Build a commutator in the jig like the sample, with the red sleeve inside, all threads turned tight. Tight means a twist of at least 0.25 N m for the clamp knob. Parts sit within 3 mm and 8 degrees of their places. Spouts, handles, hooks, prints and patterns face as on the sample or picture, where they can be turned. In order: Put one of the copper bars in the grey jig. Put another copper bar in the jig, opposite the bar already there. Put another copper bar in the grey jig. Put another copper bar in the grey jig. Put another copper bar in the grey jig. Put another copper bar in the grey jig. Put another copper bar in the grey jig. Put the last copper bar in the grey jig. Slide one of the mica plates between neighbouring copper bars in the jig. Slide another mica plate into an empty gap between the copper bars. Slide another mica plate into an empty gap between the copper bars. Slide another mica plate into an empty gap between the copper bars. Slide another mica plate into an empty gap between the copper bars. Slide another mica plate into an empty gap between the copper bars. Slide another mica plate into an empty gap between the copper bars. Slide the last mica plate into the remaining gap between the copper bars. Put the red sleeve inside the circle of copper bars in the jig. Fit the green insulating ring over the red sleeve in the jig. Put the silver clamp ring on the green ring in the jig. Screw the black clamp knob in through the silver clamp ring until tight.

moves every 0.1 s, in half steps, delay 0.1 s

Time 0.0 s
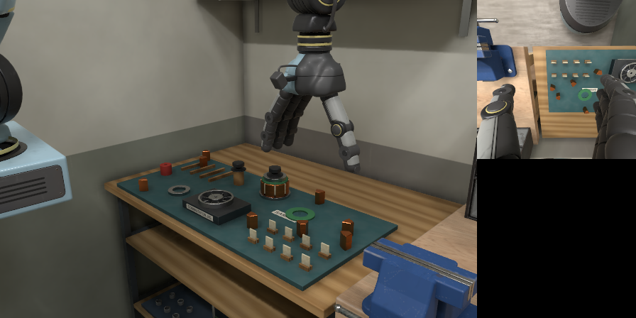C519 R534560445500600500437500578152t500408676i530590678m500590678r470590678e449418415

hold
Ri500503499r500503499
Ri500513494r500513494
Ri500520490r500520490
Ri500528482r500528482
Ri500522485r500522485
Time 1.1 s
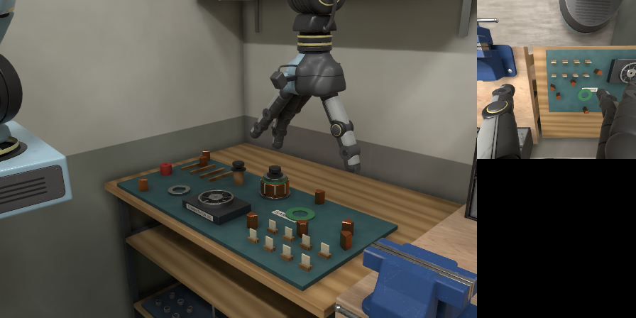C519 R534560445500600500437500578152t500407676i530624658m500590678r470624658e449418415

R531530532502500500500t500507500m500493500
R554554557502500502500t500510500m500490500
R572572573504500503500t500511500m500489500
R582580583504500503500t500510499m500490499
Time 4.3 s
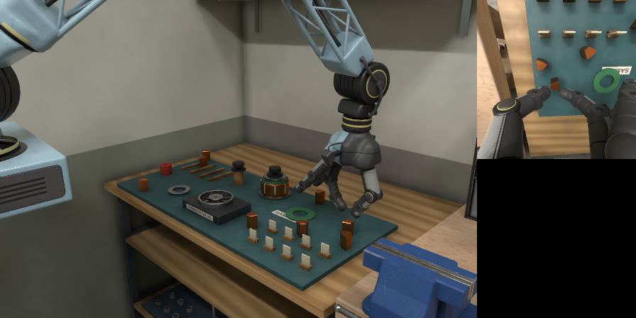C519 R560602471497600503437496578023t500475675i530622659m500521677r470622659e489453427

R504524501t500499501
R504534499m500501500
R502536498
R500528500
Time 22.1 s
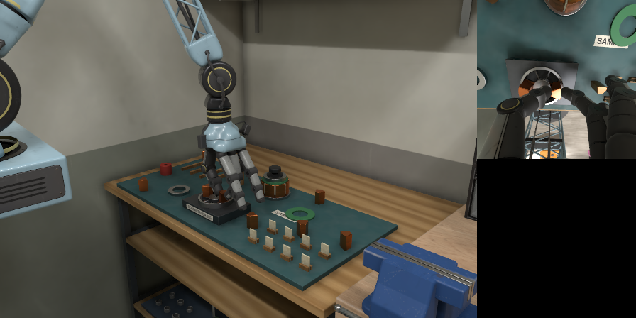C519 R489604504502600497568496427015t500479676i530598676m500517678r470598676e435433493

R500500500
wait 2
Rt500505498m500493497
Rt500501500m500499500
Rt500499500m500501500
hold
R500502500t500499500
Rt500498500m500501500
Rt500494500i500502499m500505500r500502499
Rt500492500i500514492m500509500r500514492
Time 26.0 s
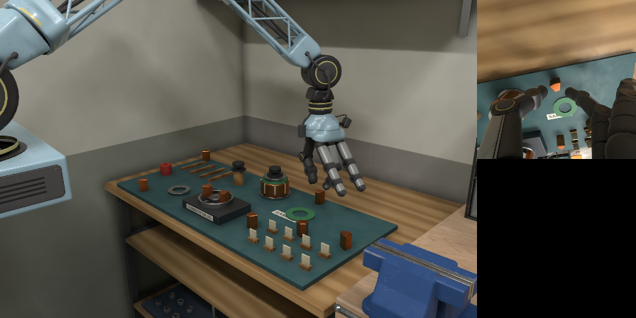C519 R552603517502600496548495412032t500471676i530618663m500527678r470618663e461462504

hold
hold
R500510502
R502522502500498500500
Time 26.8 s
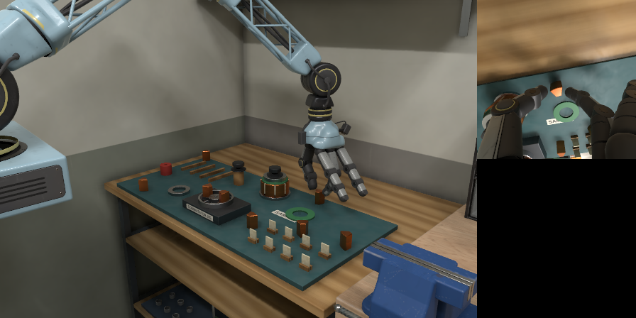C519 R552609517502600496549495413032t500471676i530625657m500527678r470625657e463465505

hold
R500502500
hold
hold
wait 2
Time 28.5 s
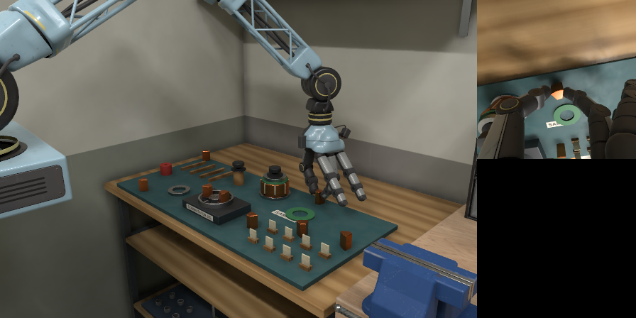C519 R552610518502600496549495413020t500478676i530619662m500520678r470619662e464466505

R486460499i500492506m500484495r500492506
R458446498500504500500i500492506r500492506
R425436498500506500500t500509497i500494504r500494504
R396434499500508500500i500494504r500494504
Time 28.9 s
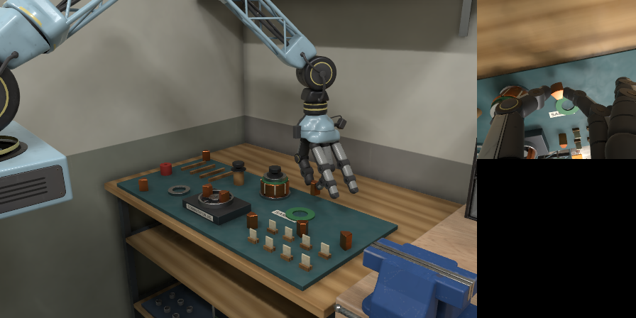C519 R544601517502600496547496412019t500478676i530610669m500520678r470610669e456457503

R383442496500508500500i500497502r500497502
R377456495500508500500i500497502r500497502
R377474495498510502500
R376488497498510502500
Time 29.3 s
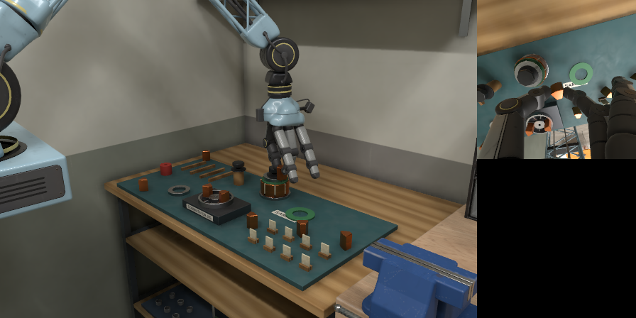C519 R523592516503600497543496410019t500478676i530607671m500520678r470607671e443444501

R378498498498508502500
R379498496500508502500
R393504496500508502500
R417514497500506502500
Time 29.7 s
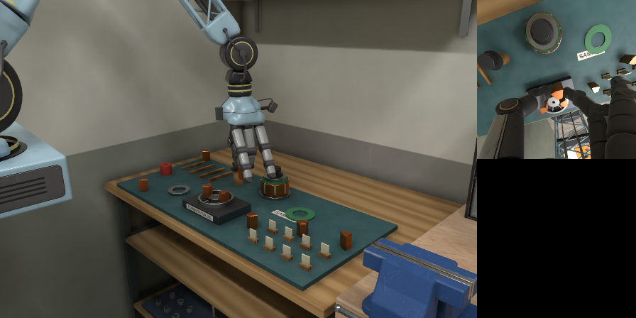C519 R496591515502600496536496407019t500478676i530606672m500520678r470606672e424433499

R449518499498504502500
R480510498
hold
hold
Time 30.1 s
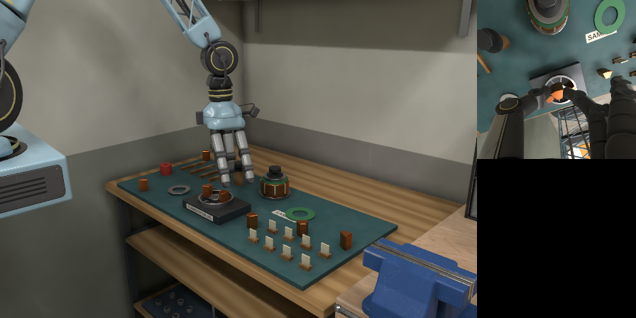C519 R489594515502600495534495406019t500478676i530606672m500520678r470606672e422432500

hold
hold
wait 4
R500506500
R500514500498502502500
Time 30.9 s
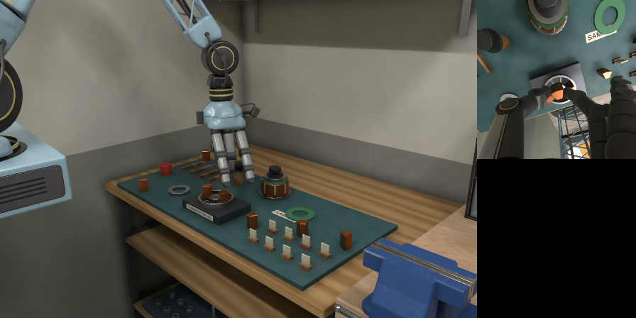C519 R490594515501600495534495406019t500478676i530606672m500520678r470606672e422433500

R500520500
R500522500498502502500
R500520500
R500518500
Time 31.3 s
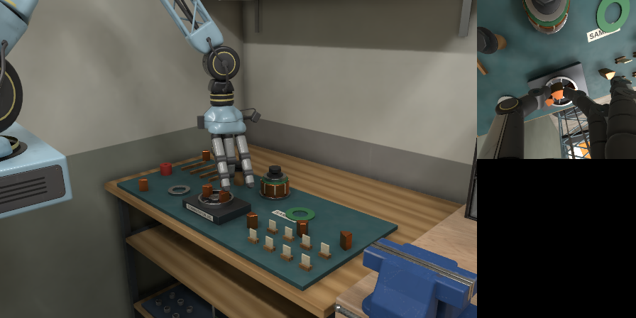C519 R490598515500600494533494406019t500478676i530606672m500520678r470606672e423435503

R500518500
R498516500
R500514498
R500512498
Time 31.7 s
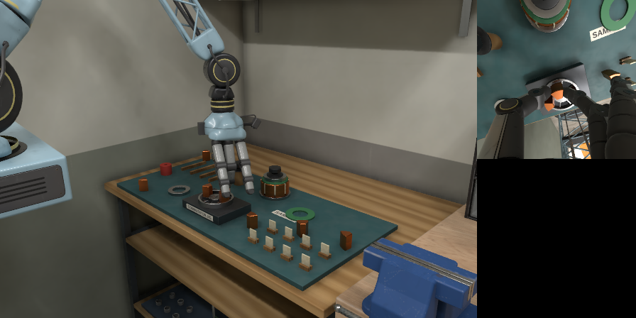C519 R490601515500600494533494406019t500478676i530606672m500520678r470606672e425437504

R500510498
R500508500
R500506502
R500506500
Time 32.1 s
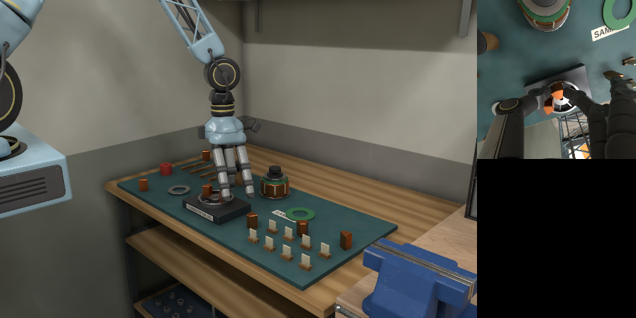C519 R490604515500600494533494406019t500478676i530606672m500520678r470606672e427439505

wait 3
Rt500507498m500488496
Rt500502499m500496499
Rt500499500m500501500
hold
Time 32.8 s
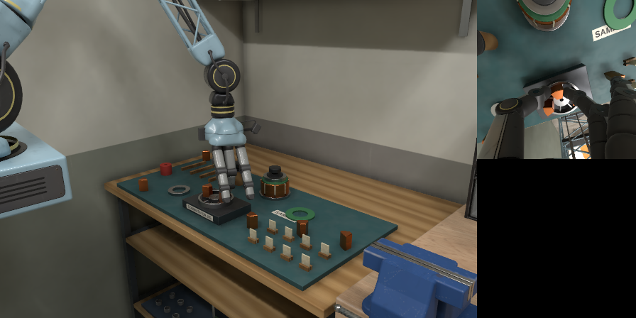C519 R490604515500600494533494406021t500477676i530606672m500521678r470606672e427439505

Rt500499500m500501500
Rt500499500
Rt500497500m500502500
Rt500497500m500503500
Rt500498500
Ri500507495m500501500r500507495
R500498500i500510493r500510493
R500484500i500510493r500510493
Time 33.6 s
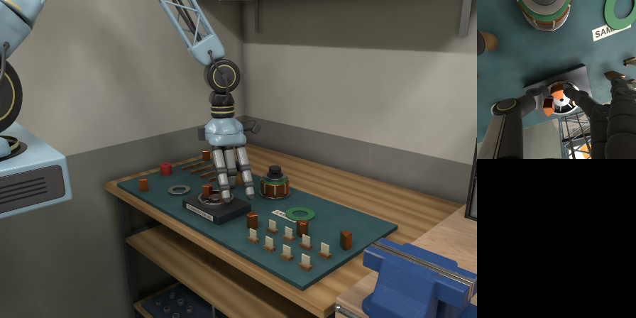C519 R490604515500600494533494406028t500474676i530610668m500525679r470610668e427439505

R500470500i500511492r500511492
R500460500i500508493r500508493
R499462504
R495476528i500505496r500505496
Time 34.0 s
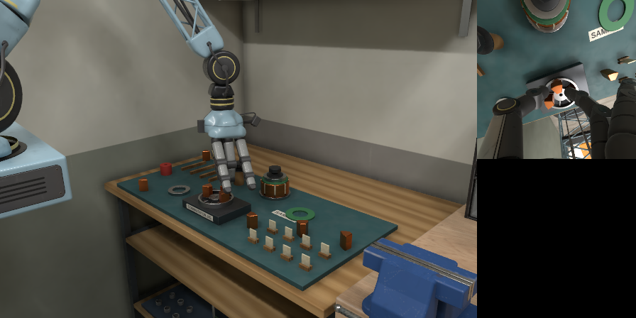C519 R490598515500600494533494406028t500474676i530618663m500525679r470618663e425436504

R487492557500502500500i500507494r500507494
R483500588
R478500608500502500500
R476500618502502500500
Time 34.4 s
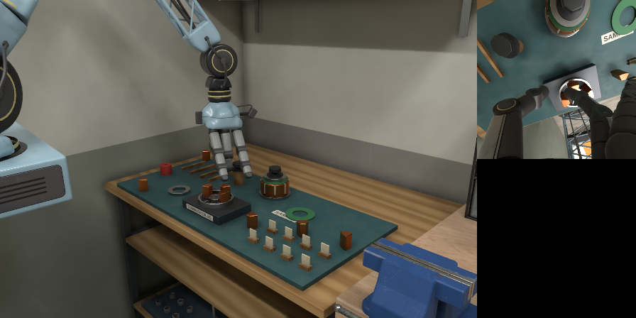C519 R487596528500600494532494405028t500474676i530624658m500525679r470624658e419437507

R476500620502504498500
R476500618
R476500618502504500500
R476502618e467544545
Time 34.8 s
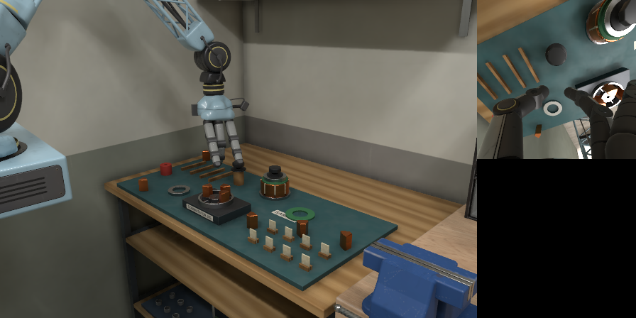C519 R481596555500600494529494405028t500474676i530625657m500525679r470625657e410446518

R476502618502502500500e467546545
R474502619502502498500e472546542
R476500618502504498500
R478500616
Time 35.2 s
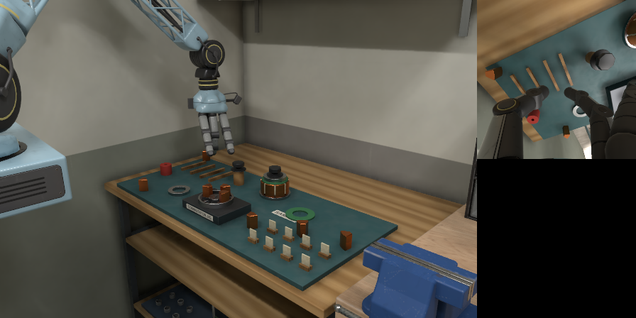C519 R476596579501600495527495404028t500474676i530625657m500525679r470625657e404456527

R478502618502502500500
R476512618502502498500
R477526612502504498500
R479534592
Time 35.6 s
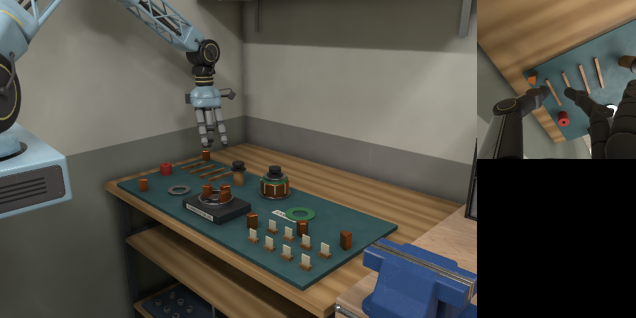C519 R471598600501600495526494404028t500474676i530625657m500525679r470625657e402465533

R486532564
R496520532
hold
hold
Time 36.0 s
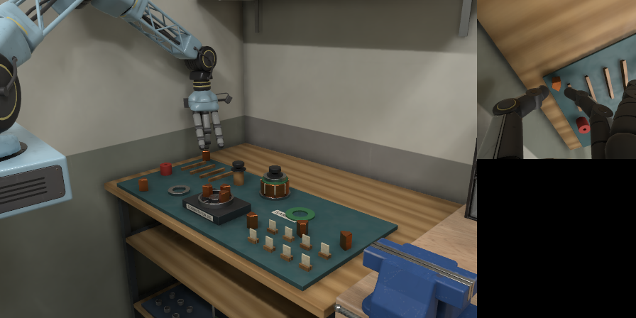C519 R469603612501600495525495403028t500474676i530625657m500525679r470625657e403477539

hold
R498500500
hold
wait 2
R502510498500502500500
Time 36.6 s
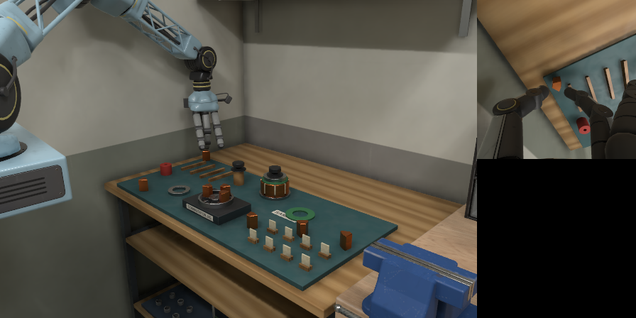C519 R469603612501600496525495403028t500474676i530625657m500525679r470625657e403476539

R500522498
R500530498500502500500
R500530500500502500500
R502524500
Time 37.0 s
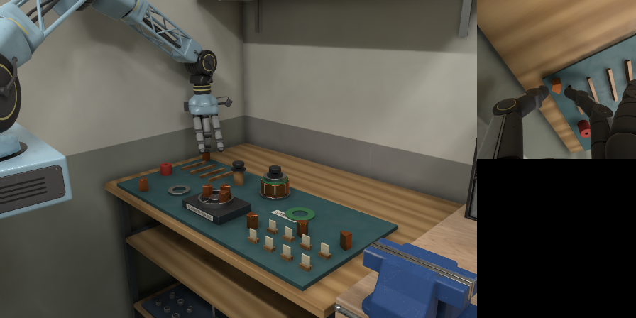C519 R469608612501600495524495403028t500474676i530625657m500525679r470625657e403479540

R500516500
hold
R500502498
hold
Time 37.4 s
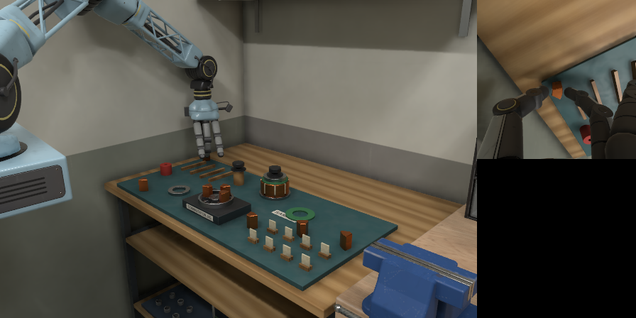C519 R469611612501600495523495403028t500474676i530625657m500525679r470625657e404481541

hold
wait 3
Rt500504500m500495500
Rt500505500m500494500
Rt500505500m500494500
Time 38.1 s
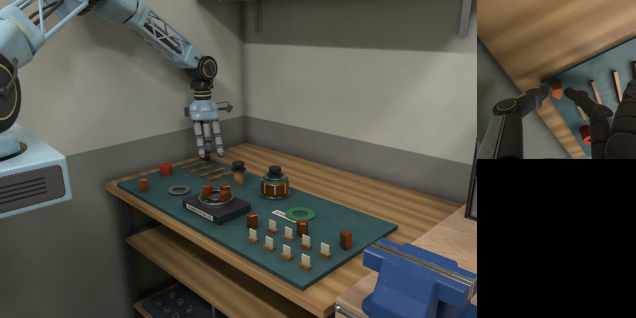C519 R469611612501600495523495403025t500475676i530625657m500523679r470625657e404481541

Rt500505500m500494500
Rt500505500m500494499
Rt500502499m500496498
Rt500505498i500498502m500491496r500498502
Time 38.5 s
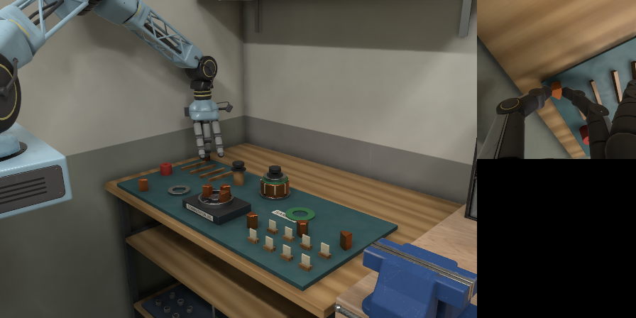C519 R469611612501600495523495403017t500479676i530625657m500519679r470625657e404481541

Rt500508496i500494505m500486494r500494505
R500492500t500509496i500490508m500484494r500490508
R500478500t500509496
R503460486500494500500t500509497i500492506r500492506
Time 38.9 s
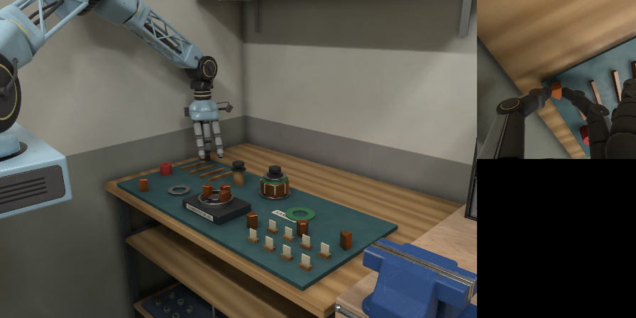C519 R469610612501600495523495403015t500480675i530618663m500518678r470618663e404480540

R507446461500484500500i500492505r500492505
R515436430500474500500i500492505r500492505
R520434404500464500500i500492505r500492505
R523442390500460500500i500492505r500492505
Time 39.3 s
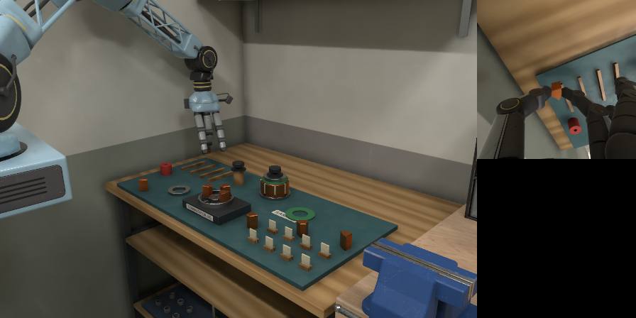C519 R471599602502600496536496407015t500479675i530608669m500518678r470608669e404464533

R523456386500458502500i500492505r500492505e513414441
R523472386498456502500i500492504r500492504e519428444
R523488388498456500500
R523496388498458500500
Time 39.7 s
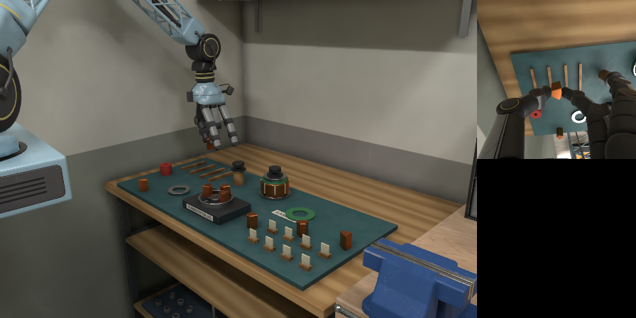C519 R476592579503600497562496422015t500479675i530599674m500518678r470599674e408448521

R523498386498458502500i500496501r500496501
R525498387498458502500
R523498388498458500500
R523498388500458500500
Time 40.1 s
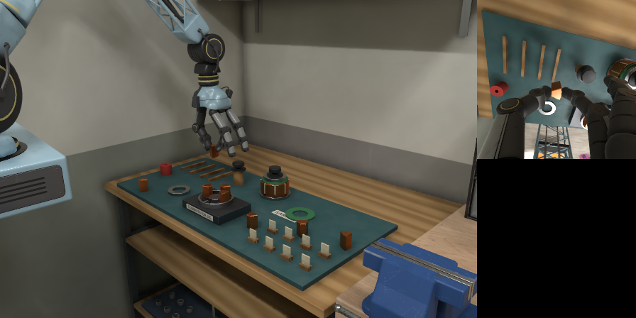C519 R481592557504600498583496444015t500479675i530594676m500518678r470594676e416438509

R521498388500456500500
R523498386498456502500
R523498386498458502500
R523498388500458500500
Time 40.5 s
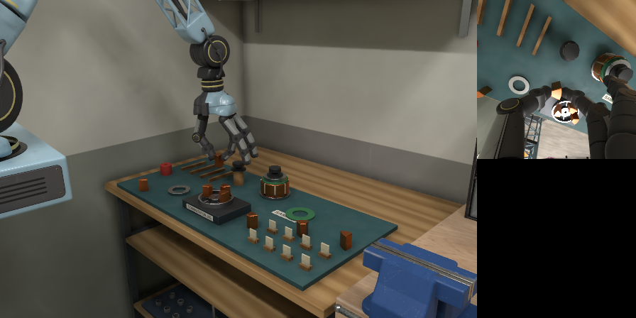C519 R486591534504600499596496472015t500479675i530594676m500518678r470594676e425430495

R523500388500458500500
R521504400498462502500
R516514424498472502500
R510516455500482500500
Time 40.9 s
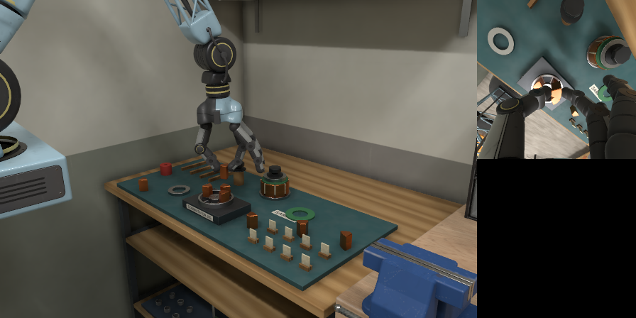C519 R490592513504600500600496500015t500479675i530594676m500518678r470594676e434426483

R504508480
R501500496
hold
hold
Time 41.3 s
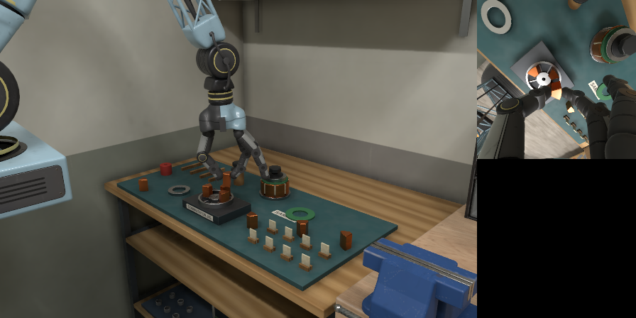C519 R491594509504600500600495505015t500479675i530594676m500518678r470594676e436426481

hold
hold
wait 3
R500506500
R500514498500502500500
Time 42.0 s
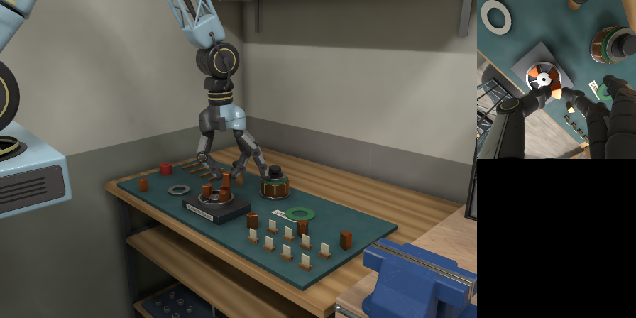C519 R491594509504600500600496505015t500479675i530594676m500518678r470594676e436426481

R500520498
R500522500
R500520500
R500520500
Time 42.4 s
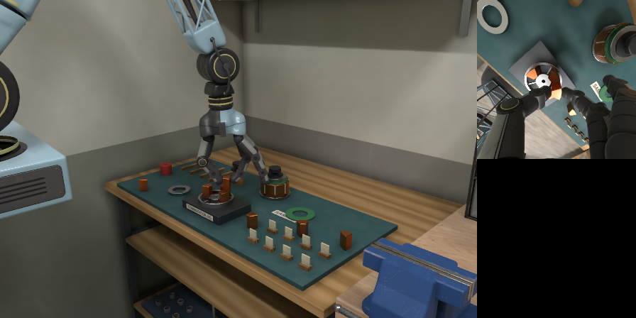C519 R491598509504600500600496504015t500479675i530594676m500518678r470594676e438428483

R500518498
R500516498
R500512500
R500510500
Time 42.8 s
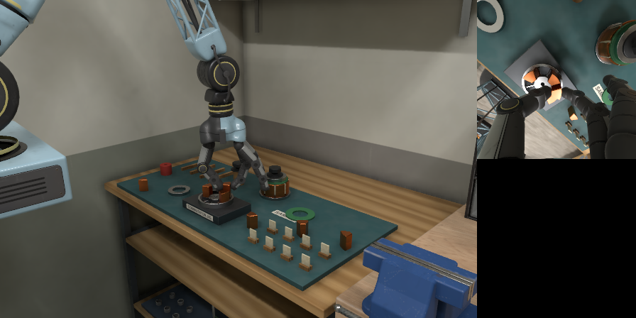C519 R491602509504600500600496504015t500479675i530594676m500518678r470594676e441430485

R500510500
R500510500
R500508500
R500506500
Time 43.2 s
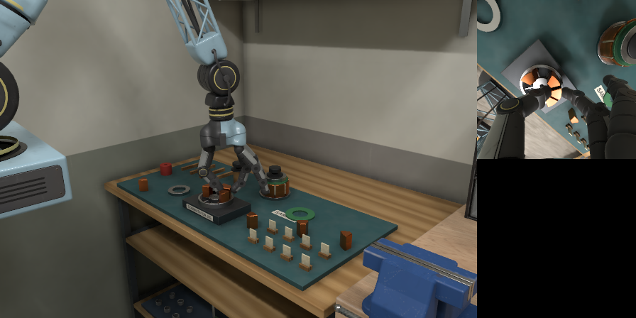C519 R491604509504600500600496504015t500479675i530594676m500518678r470594676e442432486

hold
hold
Rt500507497m500489496
Rt500502499m500496499
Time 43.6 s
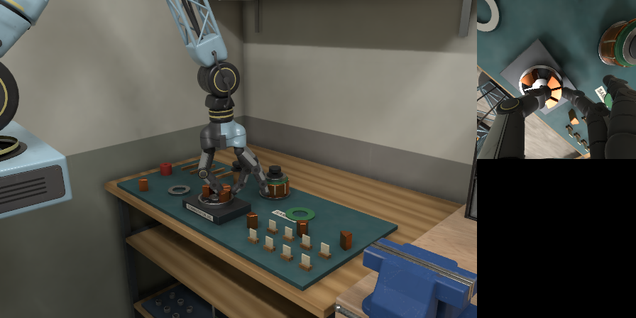C519 R491605509504600500600496504016t500479676i530594676m500518678r470594676e442432486

Rt500499500m500501500
hold
Rt500499500m500501500
Rt500499500m500501500
Rt500497500i500504498m500503500r500504498
Rt500495500i500512494m500506500r500512494
Ri500516491m500505500r500516491
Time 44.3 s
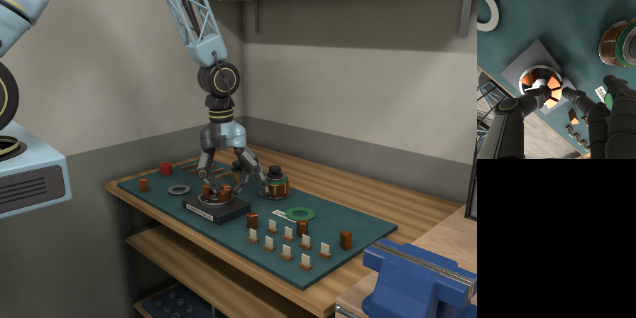C519 R491605509504600500600496504023t500476676i530598674m500522678r470598674e443432486

Rt500498500i500521488m500503500r500521488
R500498500i500515491r500515491
R500484500i500511492r500511492
R500470500i500508494r500508494
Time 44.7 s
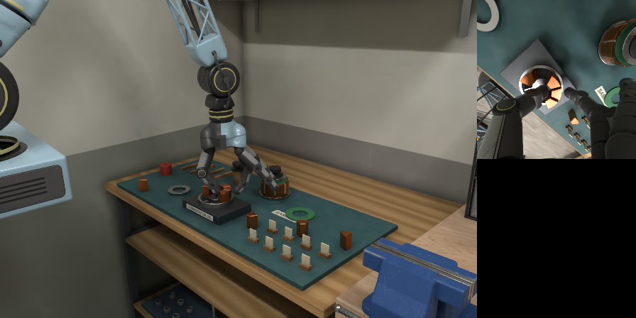C519 R491604509504600500600496504028t500473676i530617663m500525678r470617663e442432486

R500460500
R503462496
R522476482500498500500i500502498r500502498
R543492465500496500500
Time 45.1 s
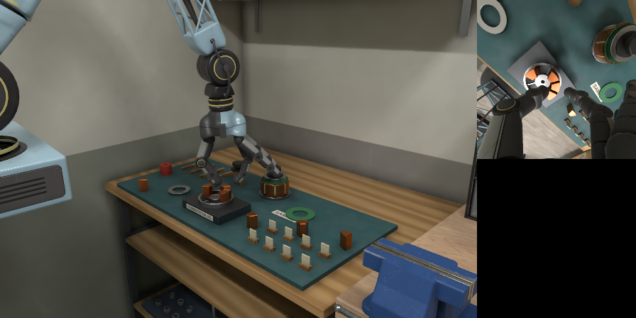C519 R493597508505600500600495504028t500473676i530624658m500525678r470624658e438427482

R569500446500494502500
R584500434500492502500
R589500427500490500500
R589500429500490498500
